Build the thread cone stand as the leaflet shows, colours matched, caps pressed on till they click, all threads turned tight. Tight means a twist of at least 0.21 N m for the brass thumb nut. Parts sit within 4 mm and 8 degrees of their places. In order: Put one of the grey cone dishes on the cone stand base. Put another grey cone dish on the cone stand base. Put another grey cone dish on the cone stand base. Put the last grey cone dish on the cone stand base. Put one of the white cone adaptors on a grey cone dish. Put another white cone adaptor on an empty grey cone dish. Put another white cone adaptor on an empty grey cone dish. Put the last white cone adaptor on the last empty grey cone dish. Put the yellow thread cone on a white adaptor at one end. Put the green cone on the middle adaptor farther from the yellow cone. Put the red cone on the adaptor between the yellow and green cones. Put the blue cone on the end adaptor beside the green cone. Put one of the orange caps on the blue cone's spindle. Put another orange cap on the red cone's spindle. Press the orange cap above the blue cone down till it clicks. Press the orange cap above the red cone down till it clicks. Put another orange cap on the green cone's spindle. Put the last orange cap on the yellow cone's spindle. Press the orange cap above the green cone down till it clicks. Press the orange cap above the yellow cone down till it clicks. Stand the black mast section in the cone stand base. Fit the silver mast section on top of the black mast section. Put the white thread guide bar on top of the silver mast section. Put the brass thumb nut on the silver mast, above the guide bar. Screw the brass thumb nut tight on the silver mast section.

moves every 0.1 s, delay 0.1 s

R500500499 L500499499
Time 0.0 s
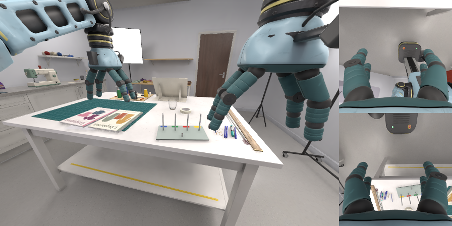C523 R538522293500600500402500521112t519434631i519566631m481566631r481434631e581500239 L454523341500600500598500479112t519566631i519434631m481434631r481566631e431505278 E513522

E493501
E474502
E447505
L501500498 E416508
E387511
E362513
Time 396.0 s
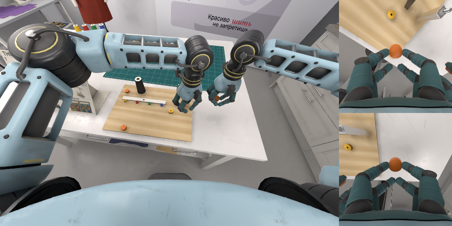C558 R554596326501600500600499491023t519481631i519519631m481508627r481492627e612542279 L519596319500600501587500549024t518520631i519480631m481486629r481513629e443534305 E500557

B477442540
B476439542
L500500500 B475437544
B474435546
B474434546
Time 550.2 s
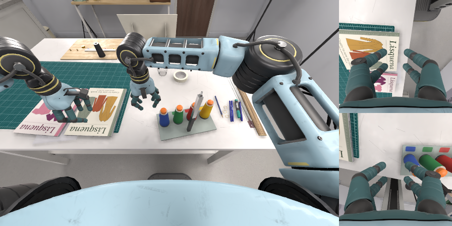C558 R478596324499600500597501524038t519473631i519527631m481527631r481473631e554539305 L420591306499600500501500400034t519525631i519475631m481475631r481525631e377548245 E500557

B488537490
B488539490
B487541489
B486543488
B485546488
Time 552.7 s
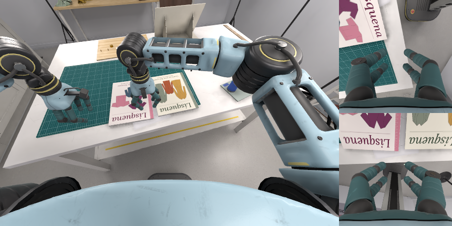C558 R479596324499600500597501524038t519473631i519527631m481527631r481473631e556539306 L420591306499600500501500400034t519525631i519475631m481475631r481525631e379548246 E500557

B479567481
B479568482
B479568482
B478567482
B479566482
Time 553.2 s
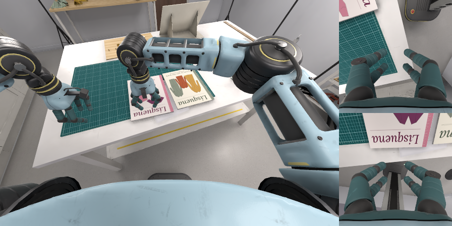C558 R479596324499600500597501524038t519473631i519527631m481527631r481473631e556539306 L420591306499600500501500400034t519525631i519475631m481475631r481525631e379548246 E500557

B479566482
B479565482
B479564482
B480563483
B480563483
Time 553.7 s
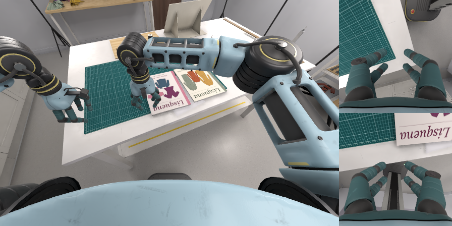C558 R479596324499600500597501524038t519473631i519527631m481527631r481473631e556539306 L420591306499600500501500400034t519525631i519475631m481475631r481525631e379548246 E500557

B480561484
B481560484
B482558484
B482557484
B482556485
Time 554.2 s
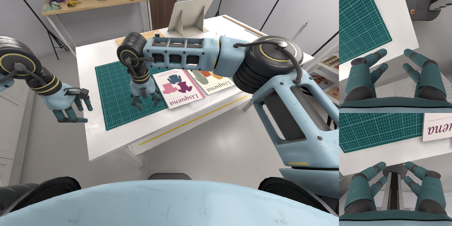C558 R479596324499600500597501524038t519473631i519527631m481527631r481473631e554539304 L420591306499600500501500400034t519525631i519475631m481475631r481525631e376548246 E500557

B482554486
B483552486
B484550486
B485548487
B485546487
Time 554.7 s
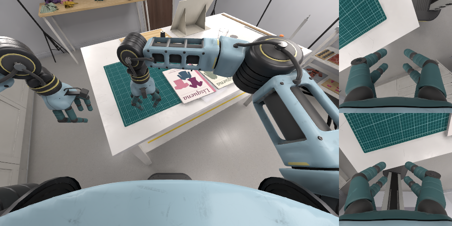C558 R479596324499600501597501524038t519473631i519527631m481527631r481473631e554539304 L420591306499600500501500400034t519525631i519475631m481475631r481525631e376548246 E500557

B486544488
B486542488
B487540489
B488538490
B489535491
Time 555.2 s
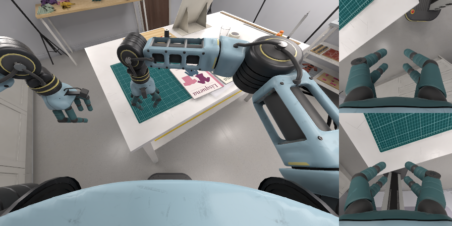C558 R479596324499600500597501524038t519473631i519527631m481527631r481473631e556539305 L420591306499600500501500400034t519525631i519475631m481475631r481525631e378548246 E500557

B489533491
B490530492
B491528493
B492525493
B492523493
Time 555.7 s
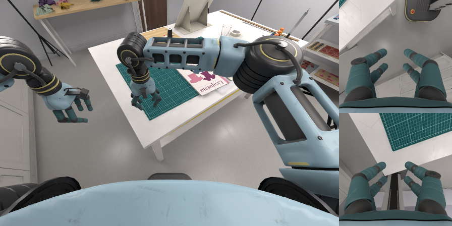C558 R479596324499600500597501524038t519473631i519527631m481527631r481473631e555539305 L420591306499600500501500400034t519525631i519475631m481475631r481525631e377548246 E500557

B493520494
B494517496
B495514496
B496512497
B497509497
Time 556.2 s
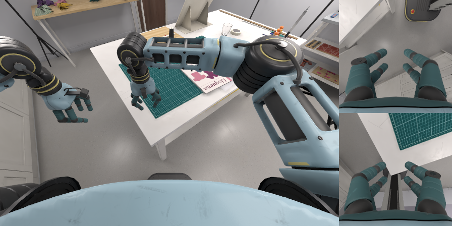C558 R479596324499600500597500524038t519473631i519527631m481527631r481473631e554539305 L420591306500600500501500400034t519525631i519475631m481475631r481525631e376548246 E500557

B498506499
hold
B500502500
B500502499
B501505498
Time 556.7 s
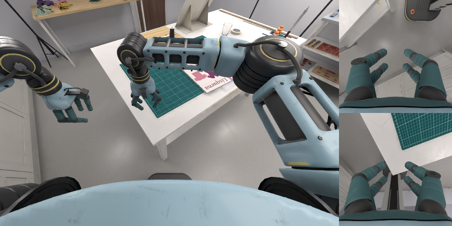C558 R479596324499600500597501524038t519473631i519527631m481527631r481473631e554539304 L420591306499600500501500400034t519525631i519475631m481475631r481525631e376548246 E500557

B502507497
B502511496
B503513495
B503516494
B504518493
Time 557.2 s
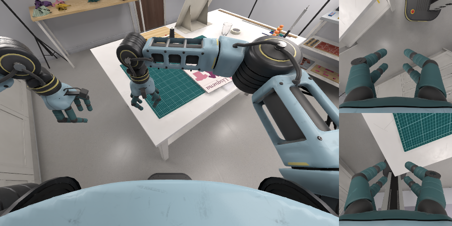C558 R478596324499600500597501524038t519473631i519527631m481527631r481473631e554539304 L420591306500600500501500400034t519525631i519475631m481475631r481525631e376548245 E500557

B504521492
B505523492
B506526491
B506528490
B507531488
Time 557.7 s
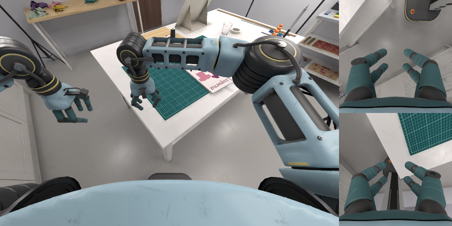C558 R478596324499600500597501524038t519473631i519527631m481527631r481473631e554539304 L420591306499600500501500400034t519525631i519475631m481475631r481525631e377548245 E500557

B507533487
B508535487
B508537486
B509540485
B509543484
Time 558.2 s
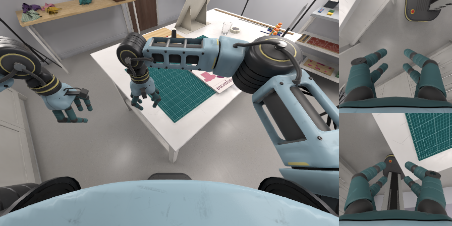C558 R479596324499600500597501524038t519473631i519527631m481527631r481473631e555539304 L420591306499600500501500400034t519525631i519475631m481475631r481525631e377548245 E500557

B510544484
B510546483
B511548483
B511550482
B512552481
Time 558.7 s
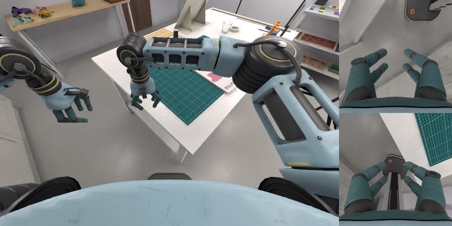C558 R479596324499600500597501524038t519473631i519527631m481527631r481473631e555539304 L420591306499600500501500400034t519525631i519475631m481475631r481525631e378548244 E500557

B512553480
B512555479
B512556479
B513558479
B514559478
